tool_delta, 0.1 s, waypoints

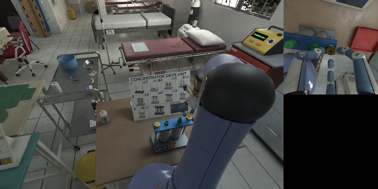R 252 543 420, 0 100 0, 99 0 -13, 36, tips 0 -26 146, 22 13 147, -23 13 147. Base. Camera 761, 0 69 73, 100 0 0

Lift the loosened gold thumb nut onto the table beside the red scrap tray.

R500500516500500584499t500500500i499499500m500500500 B501500501
